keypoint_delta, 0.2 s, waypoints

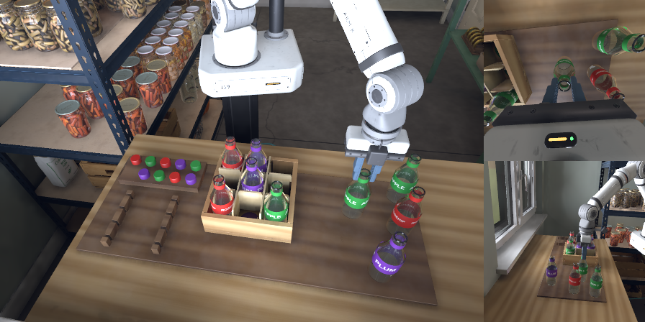R 242 549 463, 0 100 0, 98 0 -18, 24. Camera 702, -4 73 69, 100 5 0

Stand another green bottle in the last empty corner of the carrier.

R499486500522501496476501504
